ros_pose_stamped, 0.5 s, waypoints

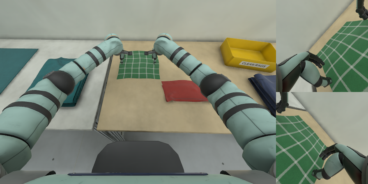R 676 -107 55, 0 -1 -100, 100 0 0, 40, tips 12 13 104, 18 65 105, 4 66 105. L 677 103 52, -1 0 -100, -100 0 1, 40, tips 13 -13 104, 18 -65 105, 4 -66 105. Base. Head 0 52. Camera 122 0 529, 54 0 -84, 0 -100 0
right_pose: {position: {x: 0.6763, y: -0.1072, z: 0.0550}, orientation: {x: 0.707, y: 0.707, z: -0.003, w: 0.001}}
right_gripper: {position: 0.0404}
right_thumb: {thumb_x: 0.0123, thumb_y: 0.0127, thumb_z: 0.1043}
right_index: {index_x: 0.0179, index_y: 0.0653, index_z: 0.1053}
right_middle: {middle_x: 0.0039, middle_y: 0.0661, middle_z: 0.1053}
left_pose: {position: {x: 0.6773, y: 0.1034, z: 0.0523}, orientation: {x: 0.708, y: -0.707, z: -0.003, w: 0.001}}
left_gripper: {position: 0.0397}
left_thumb: {thumb_x: 0.0126, thumb_y: -0.0132, thumb_z: 0.1044}
left_index: {index_x: 0.0178, index_y: -0.0654, index_z: 0.1052}
left_middle: {middle_x: 0.0036, middle_y: -0.0657, middle_z: 0.1051}
base: {forward: 0.0000, left: 0.0000, turn_left: 0.000}
head: {pan: -0.001, tilt: 0.901}

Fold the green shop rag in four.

right_pose: {position: {x: 0.6982, y: -0.1071, z: 0.0141}, orientation: {x: 0.708, y: 0.707, z: 0.000, w: 0.001}}
right_thumb: {thumb_x: 0.0125, thumb_y: 0.0128, thumb_z: 0.1040}
right_index: {index_x: 0.0178, index_y: 0.0654, index_z: 0.1053}
left_pose: {position: {x: 0.7002, y: 0.1032, z: 0.0136}, orientation: {x: 0.708, y: -0.706, z: -0.001, w: -0.001}}
left_gripper: {position: 0.0398}
left_thumb: {thumb_x: 0.0127, thumb_y: -0.0130, thumb_z: 0.1044}
left_index: {index_x: 0.0178, index_y: -0.0656, index_z: 0.1052}
left_middle: {middle_x: 0.0036, middle_y: -0.0653, middle_z: 0.1050}
base: {forward: -0.0001, left: 0.0000, turn_left: 0.000}
head: {pan: 0.000, tilt: 0.898}
